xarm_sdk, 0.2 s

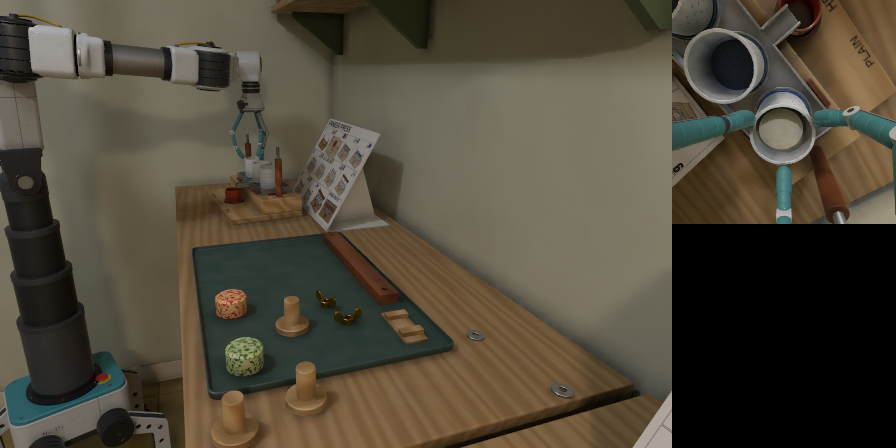R 662 -7 150, 0 1 -100, -13 99 1, 62, tips 0 -37 199, 32 18 199, -33 19 200. Base. Camera -89 -1382 426, 60 74 -32, 78 -63 1
arm.set_servo_cartesian([662.4, -7.2, 150.5, 179.6, 0.0, -172.6])
arm.set_gripper_position(300)
arm.move_thumb(0.0, -37.3, 199.5)
arm.move_index(32.1, 18.4, 199.2)
arm.move_middle(-32.6, 18.7, 199.5)
base.move(0.0, 0.0, 0.0)

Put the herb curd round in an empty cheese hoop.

arm.set_servo_cartesian([651.7, -26.3, 171.2, 179.6, -0.1, -173.6])
arm.set_gripper_position(303)
arm.move_thumb(0.0, -36.7, 199.5)
arm.move_index(32.5, 18.4, 199.2)
arm.move_middle(-32.8, 19.0, 199.5)
base.move(0.1, -0.1, 0.0)
